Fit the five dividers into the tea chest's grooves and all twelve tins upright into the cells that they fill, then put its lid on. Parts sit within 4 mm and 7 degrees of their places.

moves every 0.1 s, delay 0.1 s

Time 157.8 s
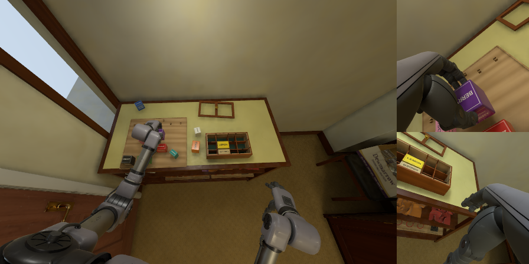C562 R582664258500600500534500594096t515488623i526605624m505606625r484606622l460602603e537646171 L443683353501600501504501400049t515486624i523422625m505422625r488458556l472461552e423644248

L560506514499481501500
L557507514500483501500
L549506512500485500500
L540505509500488500500
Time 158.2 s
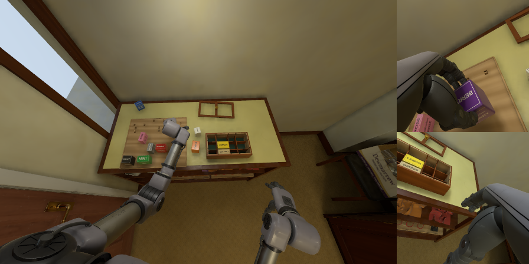C562 R582664258500600500534500594096t515488623i526605624m505606625r484606622l460602603e537646171 L468685360500600501531501405049t515486624i523422625m505422625r488458556l472461552e455642255

L527506506500492500500
L517506504500495500500
L507504502
hold
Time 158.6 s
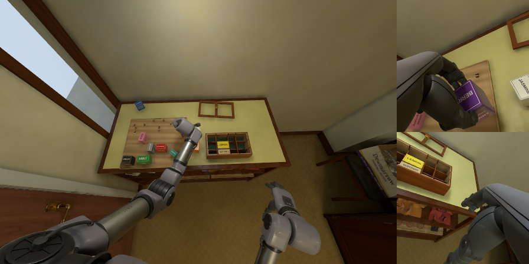C562 R582664258500600500534500594096t515488623i526605624m505606625r484606622l460602603e538646170 L478687362500600501542501409049t515486624i523422625m505422625r488458556l472461552e466637261

L500500500500500500500
hold
B500500499
B500497491
B501491477
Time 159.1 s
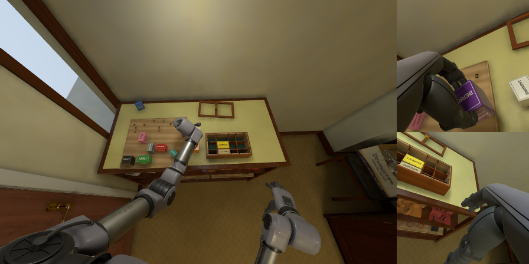C562 R582664257500600500535500594096t515488623i526605624m505606625r484606622l460602603e538646170 L480687362500600501541501409049t515486624i523422625m505422625r488458556l472461552e467637261

B501484460
B501478446
B501474436
B502472431
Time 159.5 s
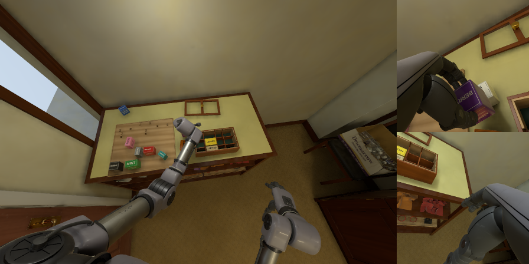C562 R579671253500600500537500593096t515488623i526605624m505606625r484606622l460602603e532653169 L479694361500600501539501408049t515486624i523422625m505422625r488458556l472461552e461644260

B502473433
B501474437
B501478445
B501483457
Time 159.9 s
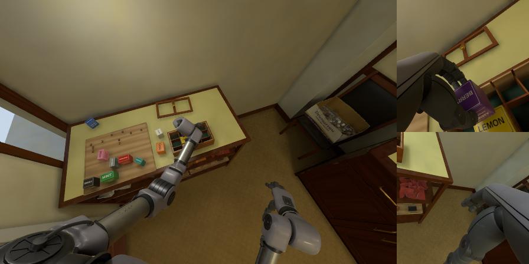C562 R583671252500600500535500593096t515488623i526605624m505606625r484606622l460602603e536653167 L481694358500600500540501408049t515486624i523422625m505422625r488458556l472461552e465644257

B501489473
B500495489
hold
hold
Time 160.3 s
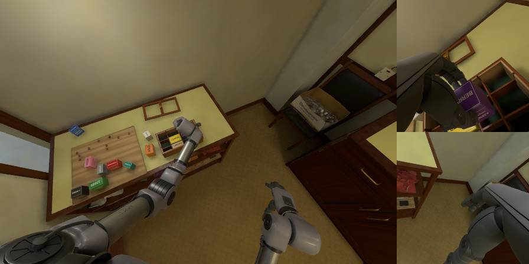C562 R583675258500600500533500594096t515488623i526605624m505606625r484606622l460602603e540657171 L479698362500600501542501409049t515486624i523422625m505422625r488458556l472461552e468648261

hold
hold
hold
hold
L501504499500501500500
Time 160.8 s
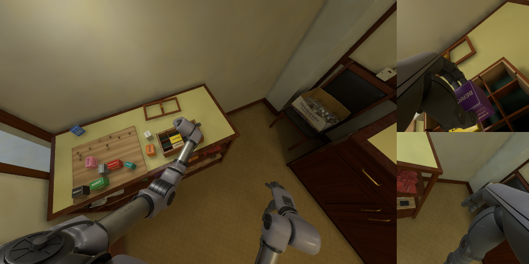C562 R584675258500600500534500594096t515488623i526605624m505606625r484606622l460602603e540657171 L480698362500600501542501409049t515486624i523422625m505422625r488458556l472461552e468648261

L502508498
L501508498500501501500
L501506500
L500507501
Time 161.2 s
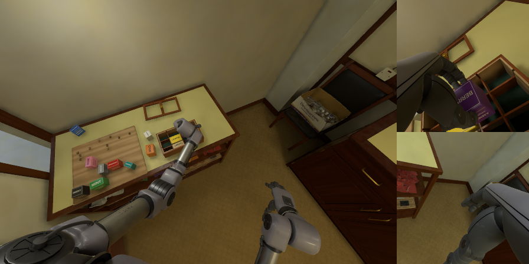C562 R584675258500600500534500594096t515488623i526605624m505606625r484606622l460602603e540657171 L480701361499600500541501409049t515486624i523422625m505422625r488458556l472461552e468648260

L500510500
L500511500
L500511500
L500510500
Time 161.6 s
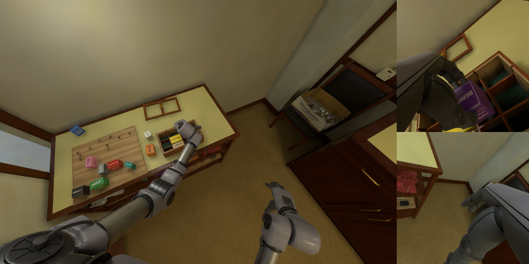C562 R584675258500600500534500594096t515488623i526605624m505606625r484606622l460602603e540657171 L480705362499600501541501409049t515486624i523422625m505422625r488458556l472461552e467648261

L500509500
L500507500
L499505501
hold
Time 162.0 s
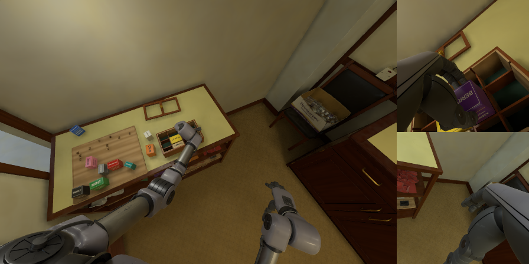C562 R584675258500600500534500594096t515488623i526605624m505606625r484606622l460602603e540657171 L480709362499600501541501409049t515486624i523422625m505422625r488458556l472461552e467648262

L500501500
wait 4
L500499500
L499499501
hold
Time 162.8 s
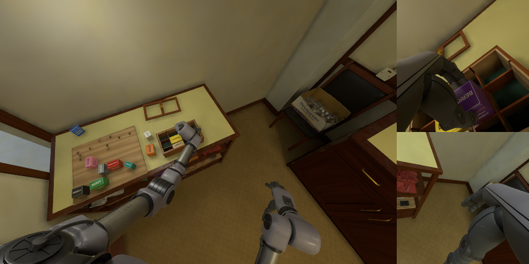C562 R584675258500600500534500594096t515488623i526605624m505606625r484606622l460602603e540657171 L480709362499600501541501409049t515486624i523422625m505422625r488458556l472461552e467648262

hold
hold
L500505500
L500511500
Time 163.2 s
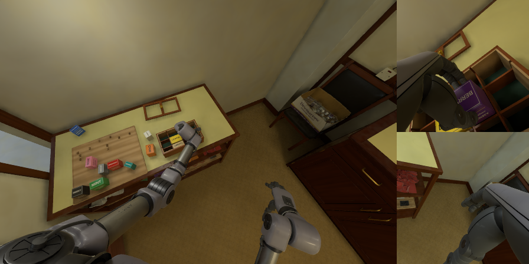C562 R584675258500600500534500594096t515488623i526605624m505606625r484606622l460602603e540657171 L480709362499600501541501409049t515486624i523422625m505422625r488458556l472461552e467647262

L500515500
L500517500
L500515500
L500513500t500486498i500507499m500507498l500499499
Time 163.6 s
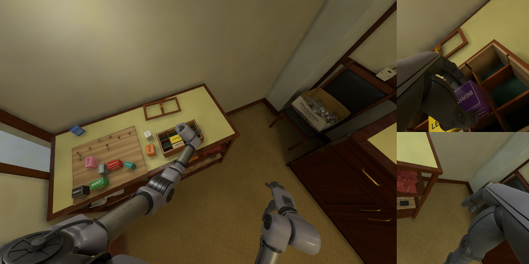C562 R584675258500600500534500594096t515488623i526605624m505606625r484606622l460602603e540657171 L480716362499600501541501409049t515486624i523422625m505422625r488458556l472461552e467647264

L500509500t500495500i500502500m500502500l500499500
L500505500t500501500i500499500m500499500l500501500
L500502500l500501501
L500501500i500499500m500499500
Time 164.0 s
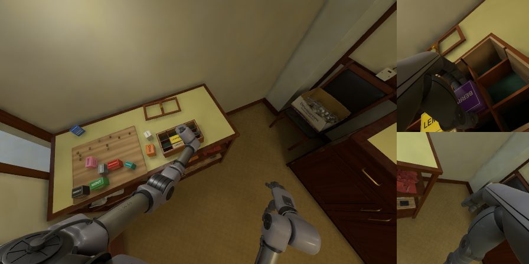C562 R584675258500600500534500594096t515488623i526605624m505606625r484606622l460602603e540657171 L480720362499600501541501409052t515488624i523421625m505421625r488458556l472461551e467646265

Lt500501500i500499500m500499500
Lt500503500i500497500m500497500
Lt500504500i500496500m500496500
Lt500503500r500500501
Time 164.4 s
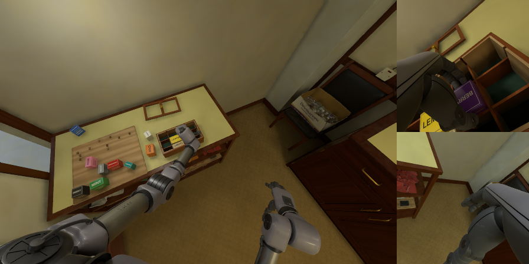C562 R584675258500600500534500594096t515488623i526605624m505606625r484606622l460602603e540657171 L480720362499600501541501409056t515490624i524419625m505419625r488458556l472461552e467646265

L500499500t500501500r500501505l500501504
L499490499500501500500t500499500l500501505
L496481497500503500500t500501500i500498500m500498500r500501505
L486474491500510500500t500501500r500501505l500501504
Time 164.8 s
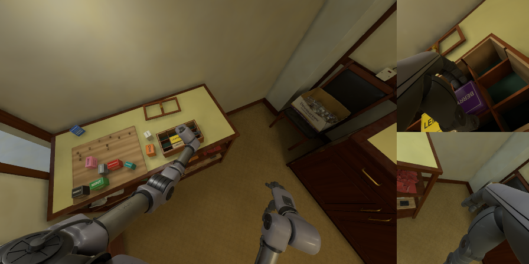C562 R584675258500600500534500594096t515488623i526605624m505606625r484606622l460602603e540657171 L479717362499600501540501408060t515491624i524416625m505416625r488459561l473462556e466648262

L474474485500518500500t500501500r500501505
L463481478500525500500
L458488475499530500500l500500501
L456492474499532500500
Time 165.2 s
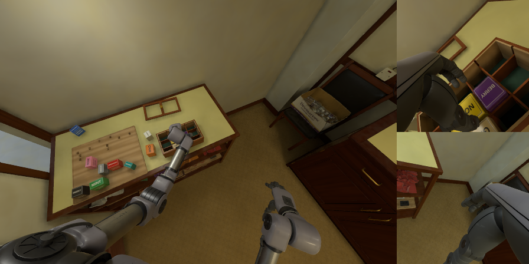C562 R584675258500600500534500594096t515488623i526605624m505606625r484606622l460602603e540657171 L467708354499600501512501401062t515492624i524415625m505415625r489460566l473463559e451656248

L455494474500532500500
L455496473500532500500
L456497474499532499500
L456498474499533499500
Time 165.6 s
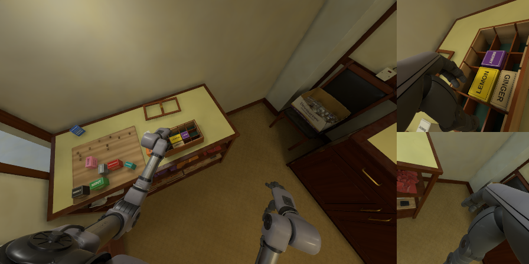C562 R584675258500600500534500594096t515488623i526605624m505606625r484606622l460602603e540657170 L449705342499600501464501407062t515492624i524415625m505415625r489460566l473463559e420656240

L456499474499532499500
L456500474499531499500
L455501475499531500500
L454502475499531500500
